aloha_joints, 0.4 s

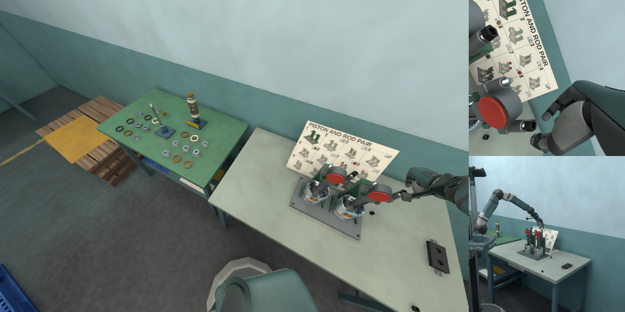R joints -33 23 98 15 -35, 588 337 334, 35 -19 -92, 49 87 1, 14, tips 15 26 125, 15 68 126, 7 43 73. Torso joints 701. Base. Head 79 55. Camera -46 244 841, 11 56 -82, 98 -19 0
[-0.580, 0.406, 1.706, 0.270, -0.618, 0.15, 0.015, 0.026, 0.125, 0.015, 0.068, 0.126, 0.007, 0.043, 0.073, 0.701, 0.000, 0.000, 0.000, 1.381, 0.961]

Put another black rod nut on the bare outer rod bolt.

[-0.466, 0.331, 1.827, 0.175, -0.612, 0.19, 0.015, 0.023, 0.125, 0.015, 0.070, 0.126, 0.007, 0.043, 0.074, 0.701, 0.000, 0.000, 0.000, 1.380, 0.961]
